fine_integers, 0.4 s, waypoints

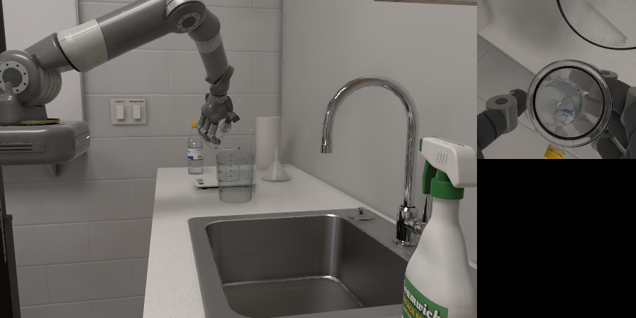R 563 503 1092, 5 64 -76, -83 -40 -39, 55, tips 0 -41 175, 30 21 178, 0 36 178, -30 32 178. Camera 369 -994 1229, 18 97 -16, 98 -18 0
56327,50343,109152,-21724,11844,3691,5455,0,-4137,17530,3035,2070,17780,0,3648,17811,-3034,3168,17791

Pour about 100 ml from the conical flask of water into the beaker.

56483,50370,109404,-21338,11902,4369,3982,0,-1836,17029,3034,889,17399,0,2149,17511,-3034,2069,17491
